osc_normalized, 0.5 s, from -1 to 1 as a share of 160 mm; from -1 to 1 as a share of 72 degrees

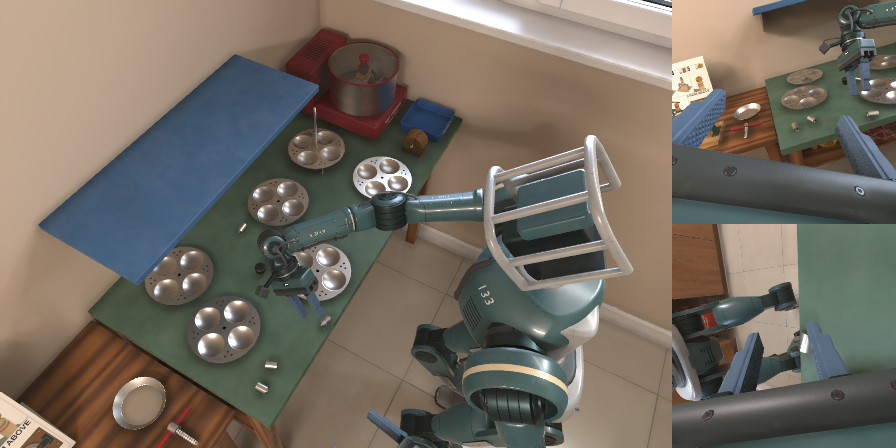R 492 50 92, -52 34 -78, 82 -6 -57, 44. L 312 345 244, 90 -43 -7, -41 -80 -44, 110. Base. Camera 286 592 1242, 15 -58 -80, -97 -25 0

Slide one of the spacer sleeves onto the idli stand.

[0.017, -0.047, -0.018, -0.330, 0.182, -0.472, 0.20, 0.000, 0.000, 0.000, 0.000, 0.000, 0.000, -1.00, 0.000, 0.000, 0.000]
